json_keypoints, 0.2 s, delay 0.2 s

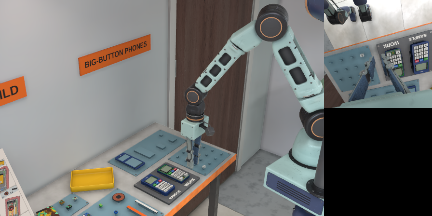R 378 214 62, 0 0 -100, -17 99 0, 22. Base. Camera -467 1121 898, 67 -59 -44, -66 -75 0
{"arm": {"points": [378.3, 213.4, 181.7, 381.9, 193.1, 61.6, 374.8, 234.5, 61.8]}, "base": [0.0, 0.0, 0.000]}

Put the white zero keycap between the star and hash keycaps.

{"arm": {"points": [372.2, 161.7, 170.4, 375.6, 141.1, 50.4, 368.5, 182.5, 50.4]}, "base": [0.1, 0.1, 0.000]}
